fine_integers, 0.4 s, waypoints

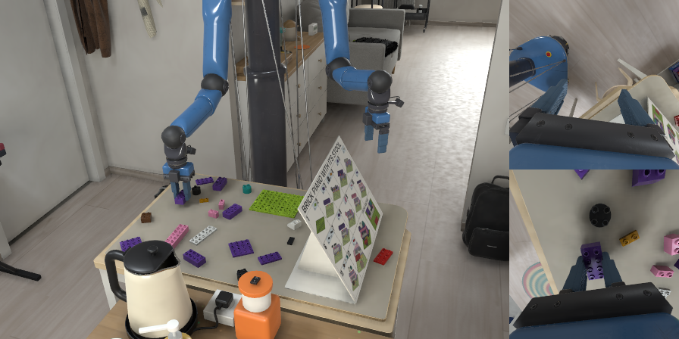R 396 -463 41, 0 0 -100, 51 86 0, 30. L 482 216 156, 0 0 -100, 100 -5 0, 94. Base. Camera 1867 -563 938, -85 21 -49, 27 96 -6
39613,-46255,4100,8321,30240,-8,3040,48206,21593,15578,22678,21649,9,9400,0,0,0

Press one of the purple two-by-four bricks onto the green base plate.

41541,-39737,6484,4267,31103,67,0,48181,21627,15581,22676,21645,6,9400,1,7,2
